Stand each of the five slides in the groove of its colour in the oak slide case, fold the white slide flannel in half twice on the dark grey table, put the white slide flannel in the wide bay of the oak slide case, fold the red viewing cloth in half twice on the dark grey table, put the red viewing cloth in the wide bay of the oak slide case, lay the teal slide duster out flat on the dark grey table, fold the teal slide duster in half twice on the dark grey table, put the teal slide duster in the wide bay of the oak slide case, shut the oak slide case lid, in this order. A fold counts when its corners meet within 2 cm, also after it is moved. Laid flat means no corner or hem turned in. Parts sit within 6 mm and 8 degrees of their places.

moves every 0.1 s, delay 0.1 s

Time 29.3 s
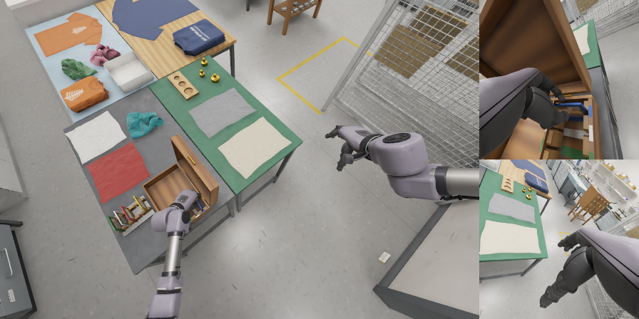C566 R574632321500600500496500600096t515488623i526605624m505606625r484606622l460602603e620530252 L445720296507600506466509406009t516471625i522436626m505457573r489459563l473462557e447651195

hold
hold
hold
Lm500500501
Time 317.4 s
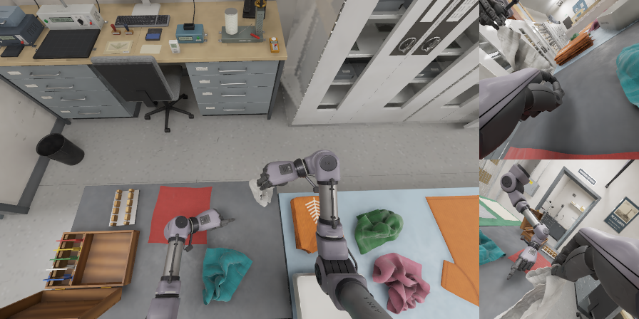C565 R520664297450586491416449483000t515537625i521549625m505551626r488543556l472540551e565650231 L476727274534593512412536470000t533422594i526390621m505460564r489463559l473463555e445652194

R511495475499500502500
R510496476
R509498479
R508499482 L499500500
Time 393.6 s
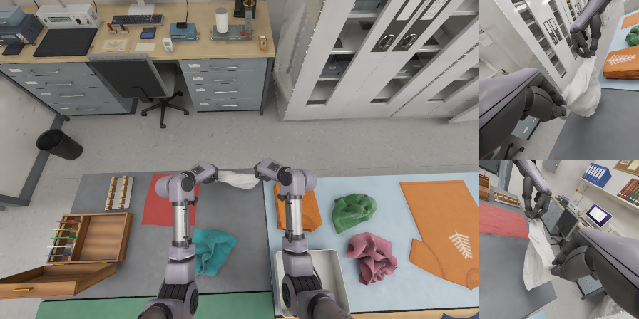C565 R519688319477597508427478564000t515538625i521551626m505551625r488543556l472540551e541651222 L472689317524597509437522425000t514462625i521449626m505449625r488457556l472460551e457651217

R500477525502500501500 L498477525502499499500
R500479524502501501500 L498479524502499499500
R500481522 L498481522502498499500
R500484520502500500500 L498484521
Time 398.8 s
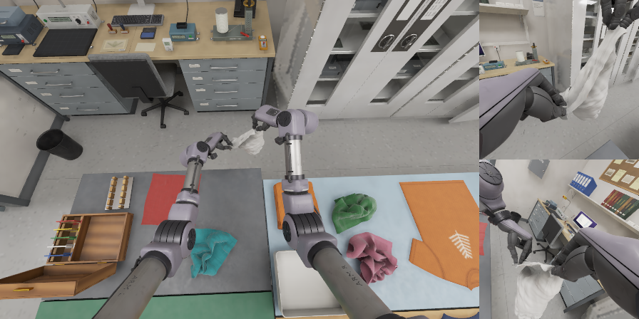C565 R516659360476596517429471564000t515538625i521551626m505551625r488543556l472540551e542635260 L486695359561578511488522403000t514462625i521449626m505449625r488457556l472460551e455637254

hold
hold
hold
hold
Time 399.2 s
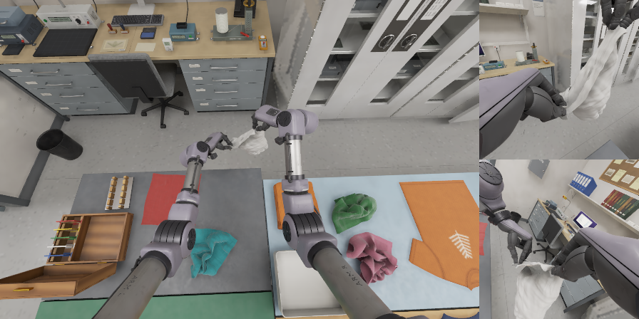C565 R516659360476596517429471564000t515538625i521551626m505551625r488543556l472540551e542635260 L486695359561578511488522403000t514462625i521449626m505449625r488457556l472460551e455637254

hold
R500506500 L496502498499499500500
R499514499 L492504496497498499500
R499519498 L489506493496497499500
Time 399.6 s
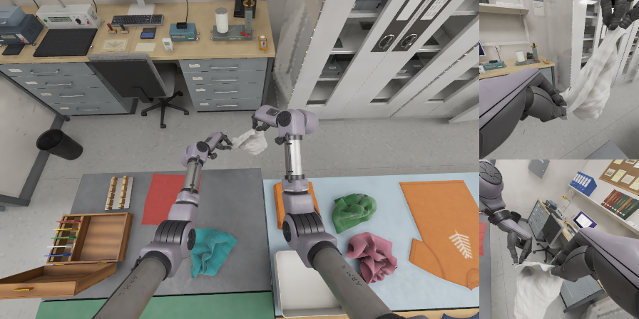C565 R515660360476596517429471564000t515538625i521551626m505551625r488543556l472540551e542635260 L486695359561578511489522403000t514462625i521449626m505449625r488457556l472460551e455637254

R499521497 L488506492496497499500
R499523496 L488507491496497499500
R499524495 L488507491495496499500
R499525495499500500500 L488508490494496498500
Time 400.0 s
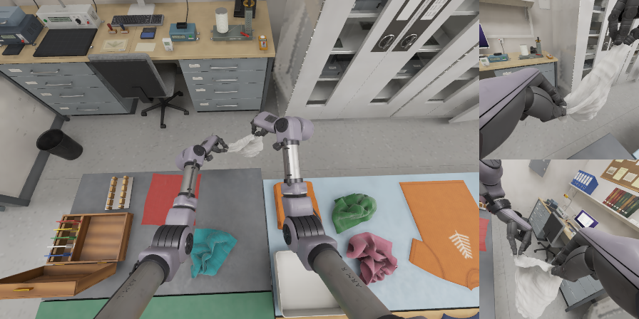C565 R515669359476596516429471564000t515538625i521551626m505551625r488543556l472540551e542637258 L481698355562578509493516402000t514462625i521449626m505449625r488457556l472460551e453639251

R499525494 L489509489494496498500
R499525491 L488509488495495498500
R500526487 L488511486494495498500
R500526484 L489512485494495498500
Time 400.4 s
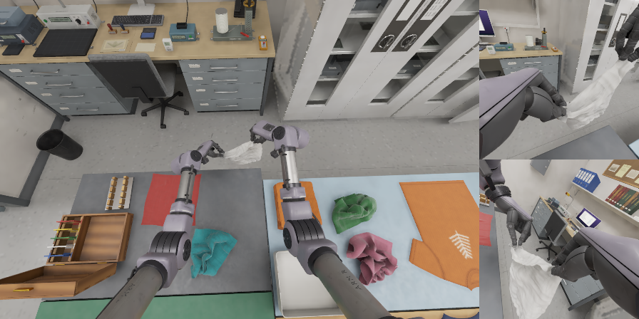C565 R515680356476596516428471564000t515538625i521551626m505551625r488543556l472540551e542639255 L476702351564577506500508400000t514462625i521449626m505449625r488457556l472460551e451642246

R500525483500499500500 L490511486494495499500
R500525481499499500500 L491512485494495499500
R500525480 L492512485494495498500
R500524481 L493512485494496498500
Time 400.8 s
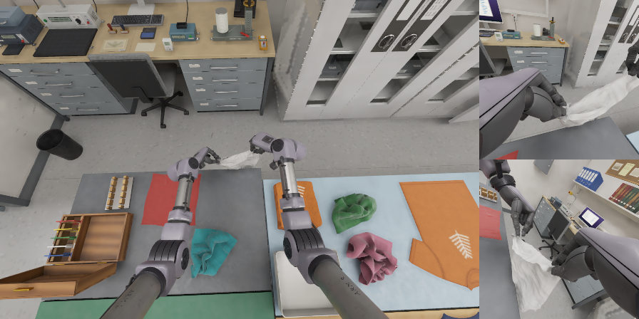C565 R515691349476596515428472563000t515538625i521551626m505551625r488543556l472540551e543642249 L471707344565576504508499400000t513462625i521449626m505449625r488457556l472460551e450645241

R500523482 L494511485494496498500
R501522483 L496511485
R501521483499500500500 L497511485
R501520483 L498511485
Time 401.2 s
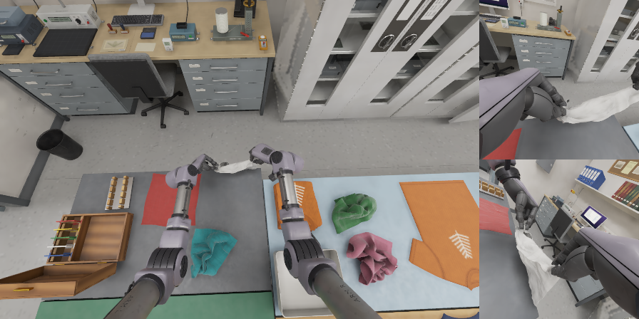C565 R515702341476596515428472563000t515538625i521551626m505551625r488543556l472540551e543646242 L469712337567574502513491401000t513462625i521449626m505449625r488457556l472460551e449647236

R500519484 L498510486
R500518484 L498510487
R501516486 L499509488
R501514487 L500508489
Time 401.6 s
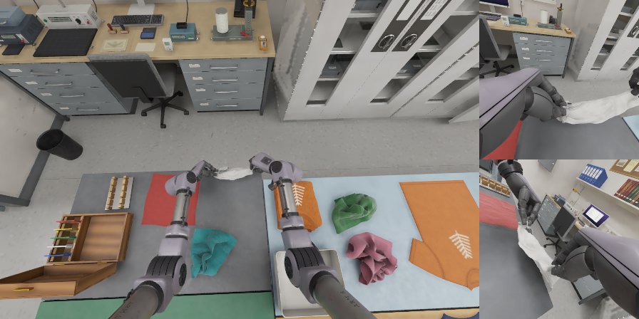C566 R515710334476596514428473564000t515538625i521551626m505551625r488543556l472540551e544648236 L468716331567574502513491401000t513462625i521449626m505449625r488457556l472460551e448649231

R501512489499500500500 L500506491
R500507494 L499504494
hold
R500499500
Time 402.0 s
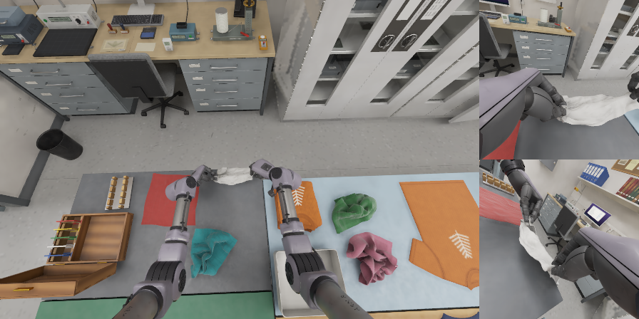C566 R515715329476596513428473564000t515538625i521551626m505551625r488543556l472540551e544649233 L468719327567574502513491401000t513462625i521449626m505449625r488457556l472460551e448650228

hold
hold
hold
hold
R500505496 L501504495
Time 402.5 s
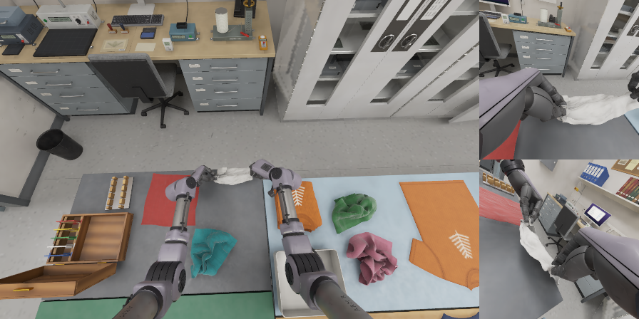C565 R515715329476596513428473564000t515538625i521551626m505551625r488543556l472540551e544649233 L468719327567574502513491401000t513462625i521449626m505449625r488457556l472460551e448650228

R500510490499499499500 L501508489500500501500
R500514485497498498500 L501511484
R500514484497499498500 L500512483500500501500
R500514482497499498500 L500512482501501502500
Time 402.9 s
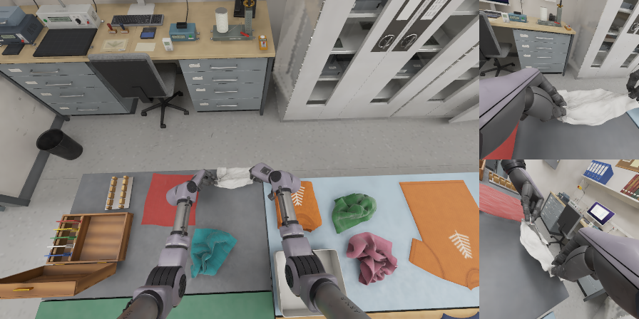C566 R515719324477597510427476563000t515538625i521551626m505551625r488543556l472540551e544649232 L468723322566575502513491401000t513462625i521449626m505449625r488457556l472460551e448651225

R500515480497498498500 L500512479
R500516479497498497500 L501512477500500501500
R500515478497499497500 L500512477500500502500
R500514476496499498500 L501511475
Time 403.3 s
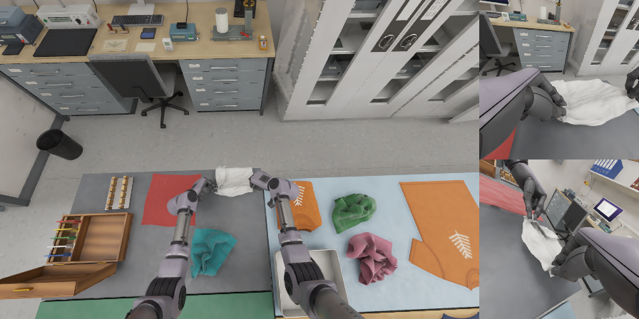C565 R515725317480598506425481563000t515538625i521551626m505551625r488543556l472540551e543650227 L468727315565576502513492401000t513462625i521449626m505449625r488457556l472460551e449652218

R501514475496498498500 L501510474501501501500
R501512474497498497500 L501510474501501502500
R500512473496498497500 L500510473
R500511473496498497500 L500508473500501501500
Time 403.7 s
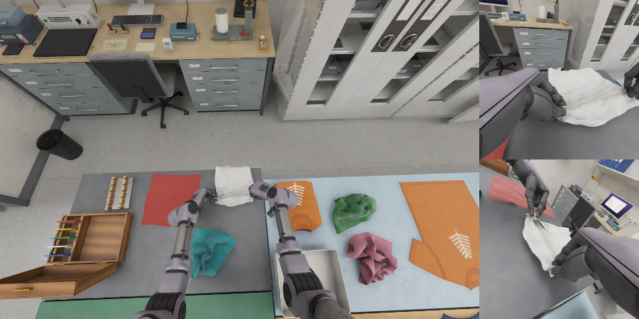C565 R516731304484599500422487562000t515538625i521551626m505551625r488543556l472540551e542651221 L468732302562578502512493401000t513462625i521449626m505449625r488457556l472460551e449653208

R500510475497498498500 L500507474500501502500
R500509475497499498500 L500506475
R500508476496499498500 L501505476500500501500
R500506478497499498500 L500503477501501501500
